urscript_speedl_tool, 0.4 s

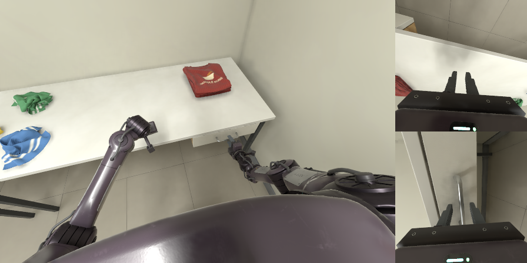R 206 814 501, -25 31 92, 8 95 -30, 41. L -253 601 408, -21 86 46, -91 0 -42, 20. Base. Head -15 55. Camera 1531, 0 82 57, 100 0 0

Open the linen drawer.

speedl(in_tool([-0.003, 0.001, 0.042, -0.01, 0.00, 0.01]), a=5) # right
rq_move(160) # right
speedl(in_tool([0.000, 0.001, 0.000, 0.00, 0.00, 0.00]), a=5) # left
rq_move(209) # left
set_base([0.000, 0.000, 0.000])
set_head([0.00, 0.00])
